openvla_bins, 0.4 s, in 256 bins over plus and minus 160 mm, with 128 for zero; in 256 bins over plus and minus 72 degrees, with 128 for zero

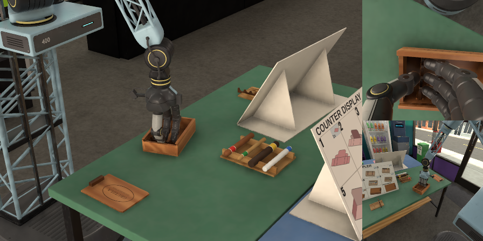R -56 49 1754, 3 89 46, 31 -44 84, 4, tips 0 -16 176, 30 11 178, 0 11 179, -30 10 179. Base. Camera 893, -4 -89 -46

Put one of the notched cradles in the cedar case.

127 113 121 128 128 128 17 128 125 128 128 131 128 128 131 128 128 131 128 128 128 128
